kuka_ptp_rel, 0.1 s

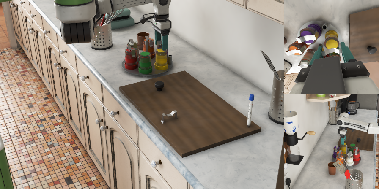R joints -71 80 84 81 -80 -95 -7, 801 258 1030, 0 0 -100, -3 -100 0, 59. Torso joints 489. Base. Camera -71 -1427 1824, 36 79 -49, 90 -43 -3

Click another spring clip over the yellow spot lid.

PTP_REL {A1 -0.17, A2 -0.52, A3 0.39, A4 0.61, A5 0.98, A6 0.74, A7 -0.44}
GRIP(49.6)
